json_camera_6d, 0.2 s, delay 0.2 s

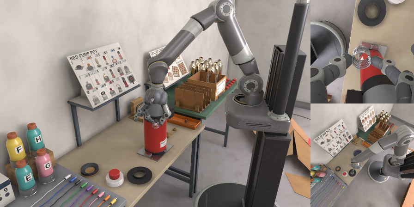R 2 83 1295, -3 90 44, -92 -20 35, 33, tips 0 -30 176, 30 97 176, 0 26 178, -30 95 176. Base. Camera 930, -1 -91 -42
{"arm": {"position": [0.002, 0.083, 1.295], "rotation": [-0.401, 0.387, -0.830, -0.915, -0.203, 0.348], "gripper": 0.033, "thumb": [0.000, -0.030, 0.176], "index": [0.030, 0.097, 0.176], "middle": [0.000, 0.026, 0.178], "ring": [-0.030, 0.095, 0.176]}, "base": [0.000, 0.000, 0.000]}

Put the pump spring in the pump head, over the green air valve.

{"arm": {"position": [0.000, -0.007, 1.271], "rotation": [-0.401, 0.391, -0.828, -0.916, -0.196, 0.351], "gripper": 0.018, "thumb": [0.000, -0.023, 0.174], "index": [0.030, 0.097, 0.176], "middle": [0.000, 0.016, 0.175], "ring": [-0.030, 0.095, 0.176]}, "base": [0.000, 0.000, 0.000]}
